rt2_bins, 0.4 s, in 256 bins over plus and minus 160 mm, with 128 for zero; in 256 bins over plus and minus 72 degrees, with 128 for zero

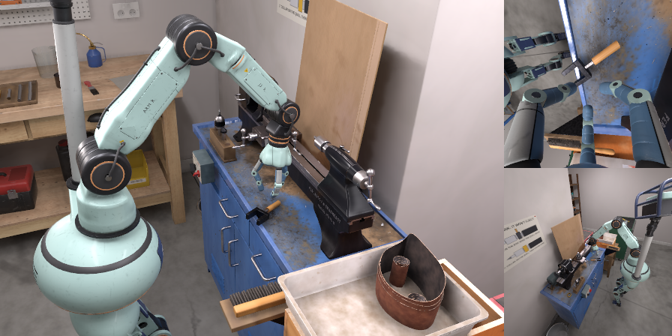R 455 13 963, -16 -6 -99, 79 -61 -9, 40, tips 0 -28 146, 25 14 146, -23 13 146. Base. Camera -34 -1054 1755, 32 79 -52, 93 -37 0

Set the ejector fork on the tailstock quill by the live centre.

0 137 149 89 132 127 92 184 128 128 128 128 128 128 128 128 128 128 128 128
